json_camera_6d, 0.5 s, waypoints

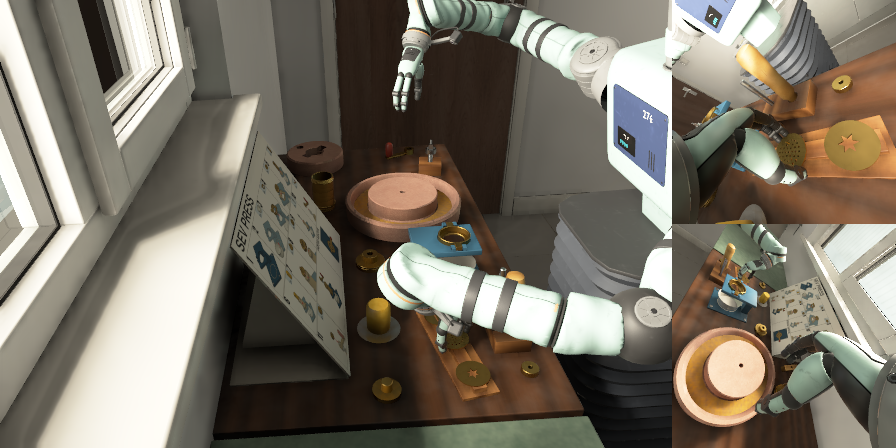R 167 -278 1232, 5 86 52, -54 46 -71, 66, tips 13 0 105, 18 79 106, 4 78 106. L 192 184 890, 8 85 52, -70 42 -58, 47, tips 13 -10 104, 18 -69 105, 4 -70 105. Base. Camera 661, -5 -85 -52
{"right": {"position": [0.167, -0.278, 1.232], "rotation": [0.840, 0.243, -0.485, -0.540, 0.457, -0.706], "gripper": 0.066, "thumb": [0.013, 0.000, 0.105], "index": [0.018, 0.079, 0.106], "middle": [0.004, 0.078, 0.106]}, "left": {"position": [0.192, 0.184, 0.890], "rotation": [0.714, 0.322, -0.622, -0.696, 0.421, -0.581], "gripper": 0.047, "thumb": [0.013, -0.010, 0.104], "index": [0.018, -0.069, 0.105], "middle": [0.004, -0.070, 0.105]}, "base": [0.000, 0.000, 0.000]}

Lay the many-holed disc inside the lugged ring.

{"right": {"position": [0.167, -0.278, 1.232], "rotation": [0.840, 0.243, -0.485, -0.540, 0.457, -0.706], "gripper": 0.067, "thumb": [0.013, -0.001, 0.105], "index": [0.018, 0.079, 0.106], "middle": [0.004, 0.078, 0.106]}, "left": {"position": [0.190, 0.155, 0.874], "rotation": [0.714, 0.322, -0.622, -0.696, 0.421, -0.581], "gripper": 0.031, "thumb": [0.013, -0.018, 0.104], "index": [0.018, -0.064, 0.105], "middle": [0.003, -0.068, 0.105]}, "base": [0.000, 0.000, 0.000]}
